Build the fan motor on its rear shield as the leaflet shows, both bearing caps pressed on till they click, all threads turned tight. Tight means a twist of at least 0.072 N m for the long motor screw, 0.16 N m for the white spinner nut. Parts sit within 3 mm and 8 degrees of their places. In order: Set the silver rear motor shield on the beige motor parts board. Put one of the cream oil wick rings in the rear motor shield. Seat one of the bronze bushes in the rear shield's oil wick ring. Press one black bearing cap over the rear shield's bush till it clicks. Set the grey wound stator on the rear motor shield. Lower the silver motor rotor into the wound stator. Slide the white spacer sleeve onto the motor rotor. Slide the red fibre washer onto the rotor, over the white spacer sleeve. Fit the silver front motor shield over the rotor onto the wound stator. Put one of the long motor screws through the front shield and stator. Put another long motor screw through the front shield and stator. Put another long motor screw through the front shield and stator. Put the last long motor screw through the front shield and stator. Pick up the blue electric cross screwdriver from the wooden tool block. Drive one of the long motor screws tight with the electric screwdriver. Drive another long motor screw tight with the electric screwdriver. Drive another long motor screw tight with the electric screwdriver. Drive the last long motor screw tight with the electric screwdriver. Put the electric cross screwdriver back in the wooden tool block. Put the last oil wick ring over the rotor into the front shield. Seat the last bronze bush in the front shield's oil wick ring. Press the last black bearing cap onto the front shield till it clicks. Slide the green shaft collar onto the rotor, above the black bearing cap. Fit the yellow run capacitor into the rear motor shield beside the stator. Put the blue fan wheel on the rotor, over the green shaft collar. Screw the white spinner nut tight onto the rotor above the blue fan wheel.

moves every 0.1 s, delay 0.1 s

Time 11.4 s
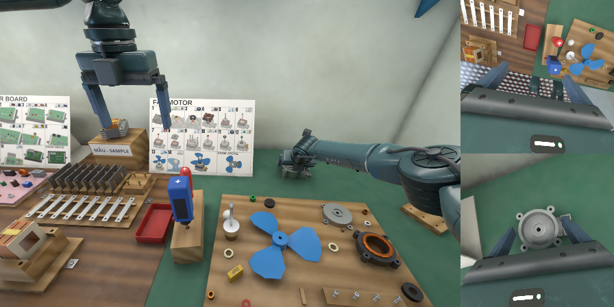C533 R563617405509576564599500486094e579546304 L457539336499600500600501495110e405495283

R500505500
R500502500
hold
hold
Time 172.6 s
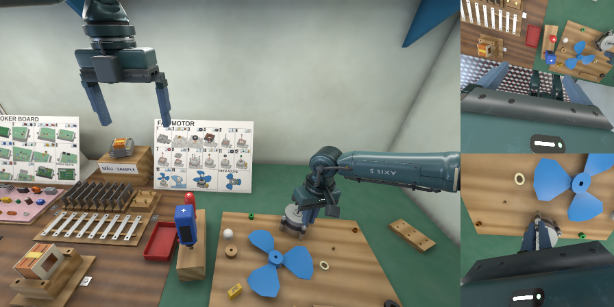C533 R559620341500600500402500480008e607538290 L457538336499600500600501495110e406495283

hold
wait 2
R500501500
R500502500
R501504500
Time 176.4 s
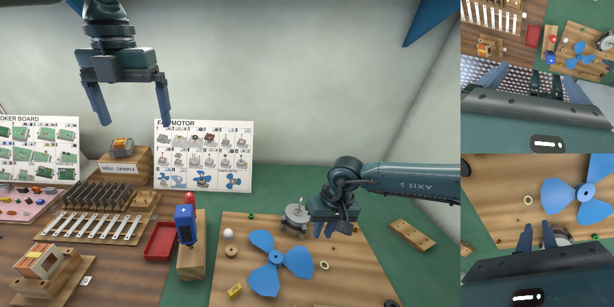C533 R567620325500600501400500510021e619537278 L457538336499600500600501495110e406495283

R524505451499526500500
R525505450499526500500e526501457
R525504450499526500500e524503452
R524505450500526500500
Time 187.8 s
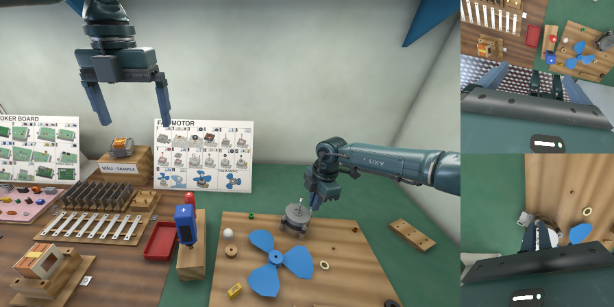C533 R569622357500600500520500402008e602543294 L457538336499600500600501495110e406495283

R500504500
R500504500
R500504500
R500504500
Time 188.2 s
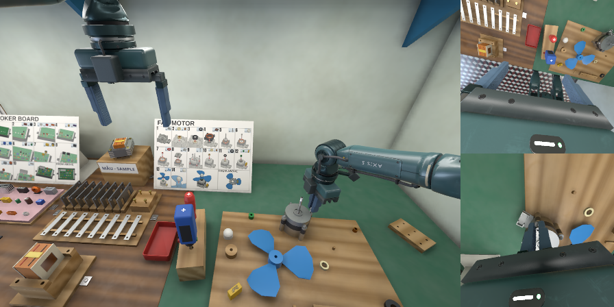C533 R569624357500600500520500402008e602544294 L457538336499600500600501495110e406495283

R500504501
R500504501
R500504500
R500504500
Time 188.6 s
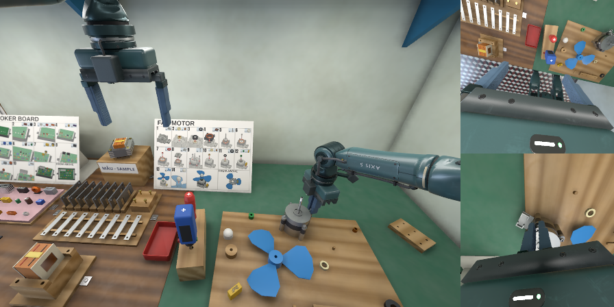C533 R569625357500600500520500402008e601545294 L457538336499600500600501495110e406495283

R500505500
R500504500
R500504500
R500500500
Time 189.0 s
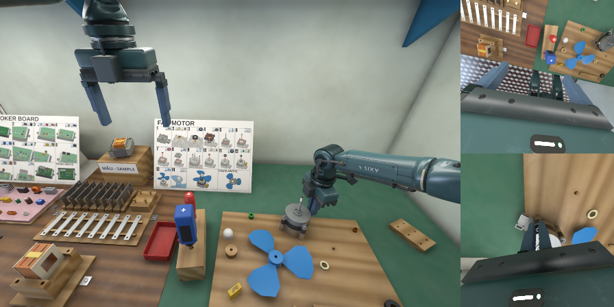C533 R569627357500600500520500402008e601546294 L457538336499600500600501495110e406495283

hold
hold
hold
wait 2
R500500500500500500510
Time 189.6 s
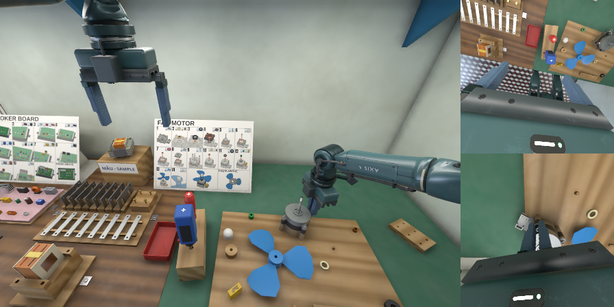C533 R569627357500600500520500402008e601546294 L457538336499600500600501495110e406495283

R500498500 L499501500501501499460
R500490500 L493508500505505499460
R499480500 L486516500510510499460
R497471500500498500500 L478524500515514498460
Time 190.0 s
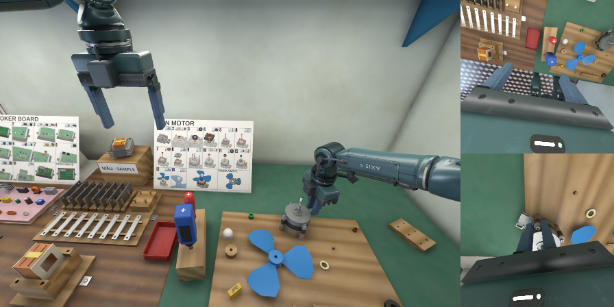C533 R569624357500600500520500402018e601545294 L455540336500600505599500490091e403496281

R493467500500495500540 L475528501518517496500
R484468500499488500500 L474530500519519495500
R475471500499480500500 L474531500519520494500
R466474501500472500500 L476531499517519493500
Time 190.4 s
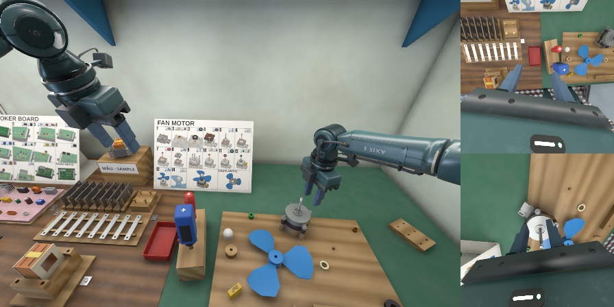C533 R563609357500600500537500407044e600537294 L443554336514594532592500461056e381513268

R460476502500467500500 L479530499515516493500
R457478501499465500500 L487526499509510495500
R457478501499465500500 L495522499503504498500
R458479501500465501500 L500514500
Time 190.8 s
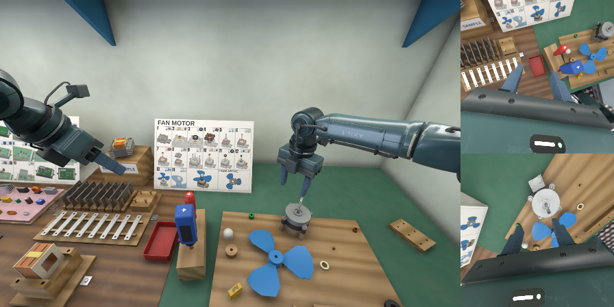C533 R545599357501600500578499437058e591534299 L437565336527587542584500446056e372528257

R458479500500465501500 L500508500500500500500e500500499
R458481497500465500500 Le500499499
R459483495500465500500
R460485493500464500500 L500500500
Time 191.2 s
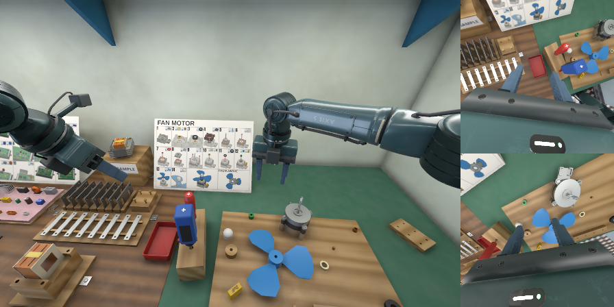C533 R529592357500600500598500479058e582531302 L437567336527587542584500446056e372528257

R461487490500465500500
R461489487500465500500
R463491486499465500500
R463493484499464500500
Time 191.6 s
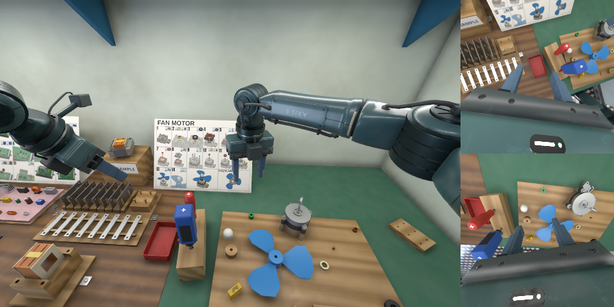C533 R510586351500600500593500537058e568529305 L437567336527587542584500446056e372528257

R464495481500465500500
R464497478500465501500
R466498477500465500500e480496500
R465500476499465500500
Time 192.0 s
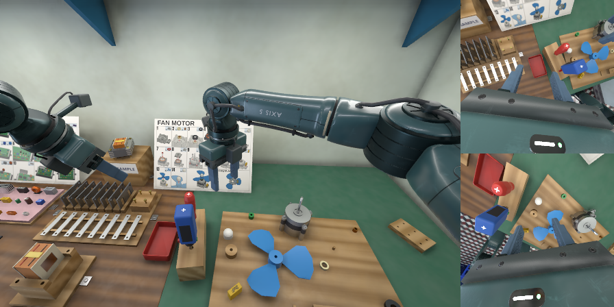C533 R494584342500600500561500579058e559528305 L437567336527587542584500446056e372528257

R465500475499465500500
R466501474499465500500
R468501476500466500500
R473501480500472500500
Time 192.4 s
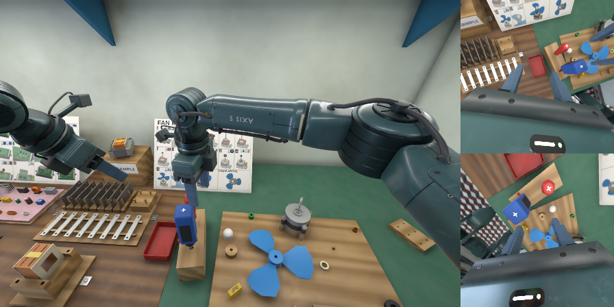C533 R480584331501600500513500599058e549528304 L437568336527587542584500446056e372528257

R480500485500480501500
R488500492500488501500
R494500496500493500500
R498500498
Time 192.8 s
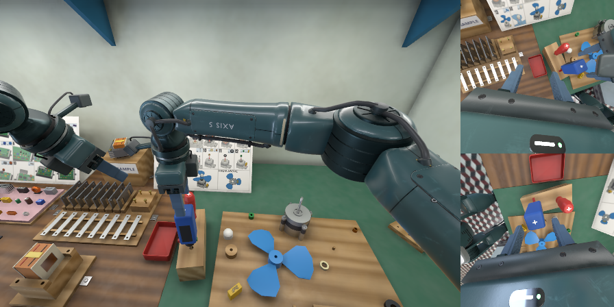C533 R474584327500600500492500600058e545529304 L437567336527587542584500446056e372528257

hold
hold
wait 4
R501504499
R502509498
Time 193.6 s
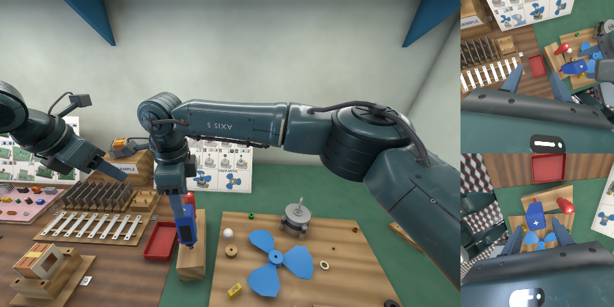C533 R473584327500600500491500600058e545529304 L437567336527587542584500446056e372528257

R501520499
R501528500
R500533500
R500533501500499500500
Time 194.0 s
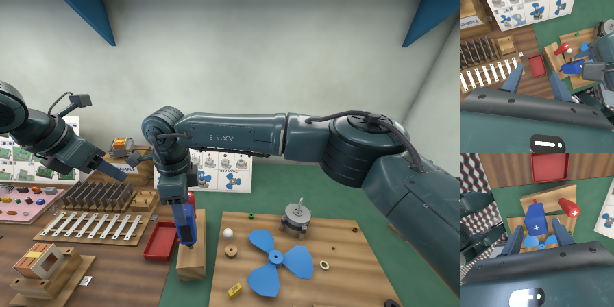C533 R474594326500600500491500600058e546534305 L437568336527587542584500446056e372528257

R500527500
R500519500
R501512500
R500507500
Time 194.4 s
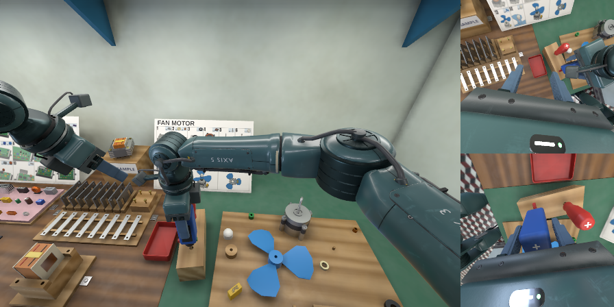C533 R474604326500600500490500600058e545539305 L437567336527587542584500446056e372528257

hold
hold
R500500500500500500460
R500500500500500500460
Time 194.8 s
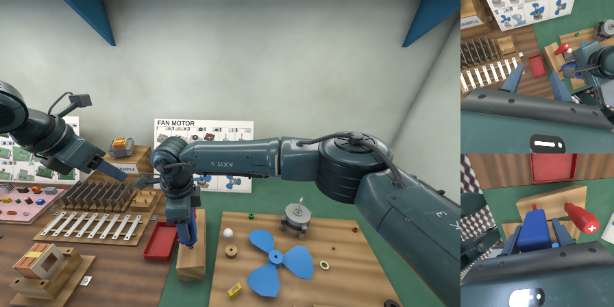C533 R474605326500600500490500600058e545540305 L437567336527587542584500446056e372528257

R500500500500500500460
R500500500500500500460
R500500501500500500490
R500499501500500500490
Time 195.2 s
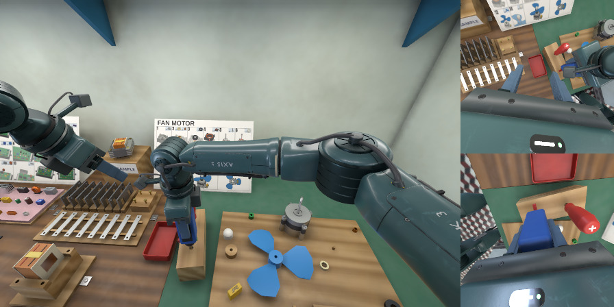C533 R474605326500600500490500600042e545540305 L437567336527587542584500446056e372528257

R500499500500500500490
hold
hold
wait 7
R500485500
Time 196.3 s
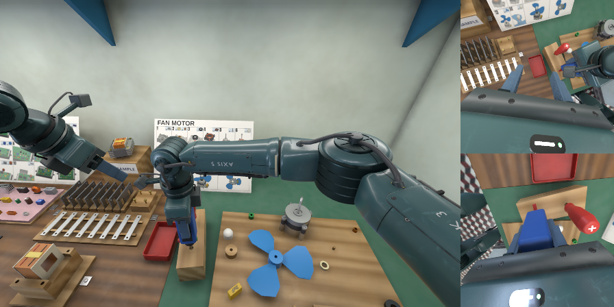C533 R474605326500600500490500600042e545540305 L437567336527587542584500446056e372528257

R500471500
R500458499
R500450499
R500446500
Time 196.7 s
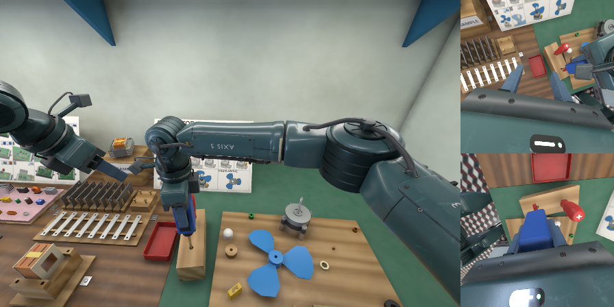C533 R474592326500600500490500600042e546534305 L437568336527587542584500446056e372528257

R502450503500502500500
R513466514500506500500
R525481528500510500500
R532490537500513501500
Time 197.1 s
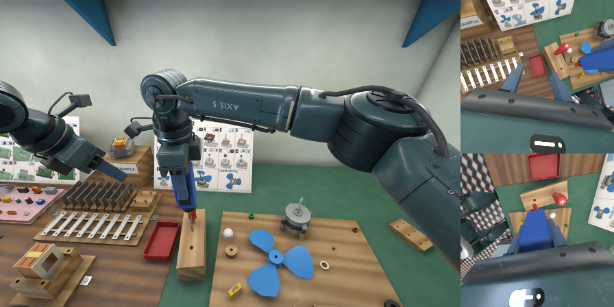C533 R480574333500600500499500600042e548524303 L437568336527587542584500446056e372528257

R534493539500514501500
R534494538500515500500
R535493537500515499500
R535493534501514500500
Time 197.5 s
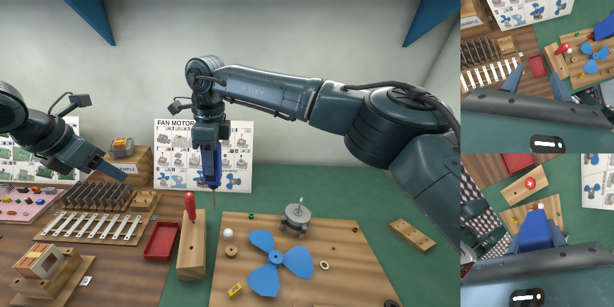C533 R494571349500600499521501598042e553524304 L437568336527587542584500446056e372528257

R535494529501514500500
R536495522500514500500
R537495516500514500500
R538495509500514500500
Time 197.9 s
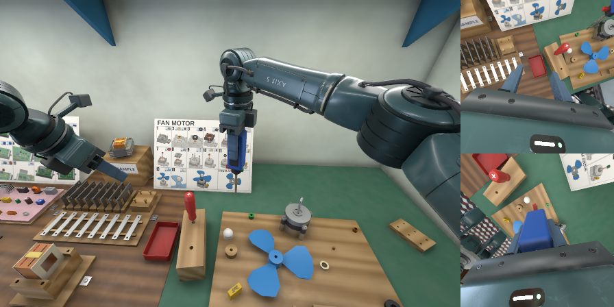C533 R510570360500600500541500591042e560524304 L437568336527587542584500446056e372528257

R539496503500514500500
R541497496500514500500
R542498490500515500500
R542498483500514500500
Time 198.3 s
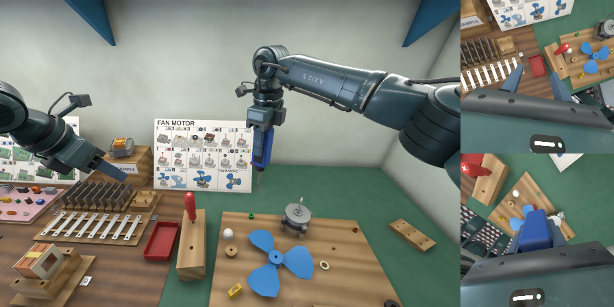C533 R528569359500600500560500580042e576523302 L437568336527587542584500446056e372528257

R544498478500514499500
R544499475500514499500
R544500473499514500500e546499477
R543500473499514500500e543498474
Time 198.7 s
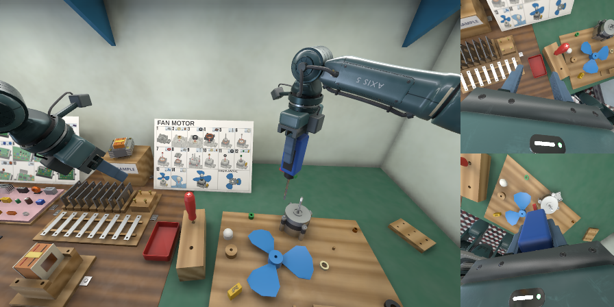C533 R544569350500600501574499568042e592523296 L437568336527587542584500446056e372528257

R540503475500513500500
R530515480500510500500
R520526488499507500500
R509530495
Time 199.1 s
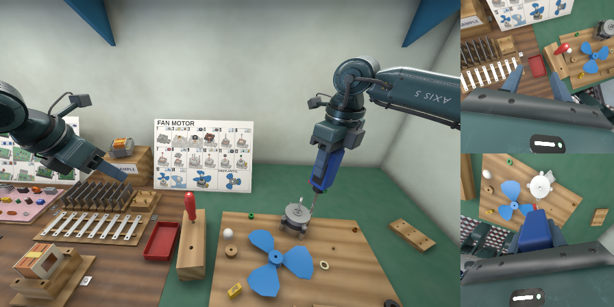C533 R559573340500600501584500554042e609524286 L437567336527587542584500446056e372528257

R503526499
R500517500
R499508500
R499502500
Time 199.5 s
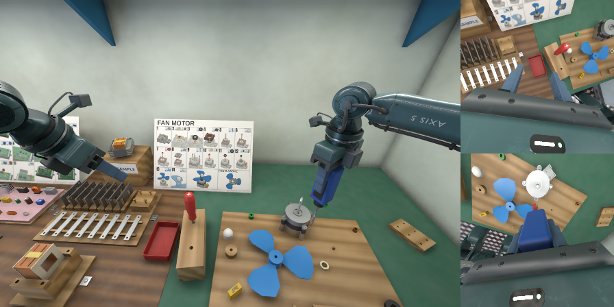C533 R561583339500600500585500553042e612529284 L437568336527587542584500446056e372528257

hold
R500499500
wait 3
L512506502501500499460
L525512503503500498460
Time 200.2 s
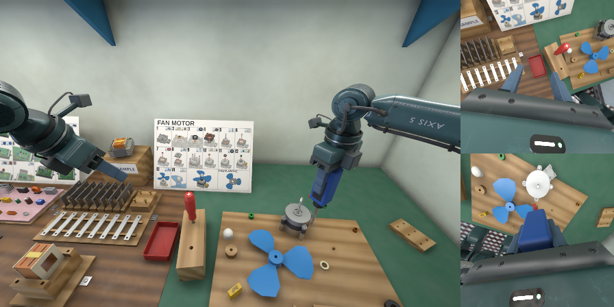C533 R561584339500600500585500553042e612530284 L438568336527586542584500446056e372528257

L538517505504500497460
L545519506505500497460e515485528
L549521506506500497462e519485533
L549522507506500497500e523489537
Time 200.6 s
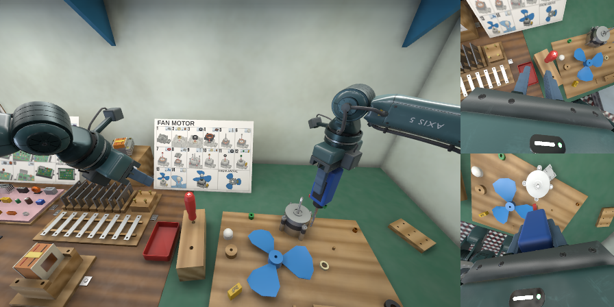C533 R561583339500600500585500553042e612530285 L457576338531582549584501446020e379522269

L548522507505500496500e527493539
L548521506505501496500
L549521505506501496500
L549521506506500496500
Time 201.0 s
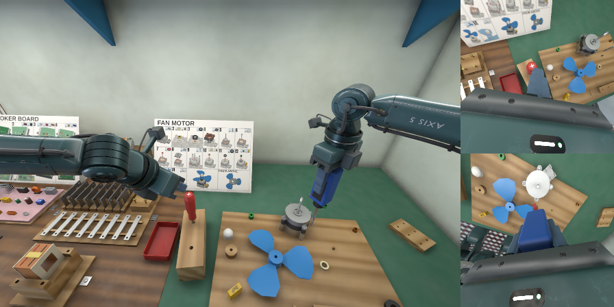C533 R561583339500600500585500553042e612530285 L478586341535576554584500445000e391521287

L548521507505500496500
L548521507505500496500e539518534
L548521507506500497500e541521531
L548521506506500497500e541526527
